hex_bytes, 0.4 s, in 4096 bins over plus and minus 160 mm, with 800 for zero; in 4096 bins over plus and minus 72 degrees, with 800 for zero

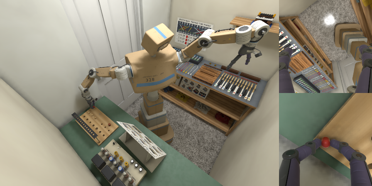R -610 1191 898, 0 100 0, -5 0 -100, 15, tips 0 -16 146, 0 16 147. L 600 580 717, 0 100 0, -95 0 -31, 126, tips 0 75 146, 0 -74 147. Base. Camera 1227, -5 74 67, 100 7 0

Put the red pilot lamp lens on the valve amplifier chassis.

800800800800800800FF780090976880068570F800800800800800800000800800800800800800800800800
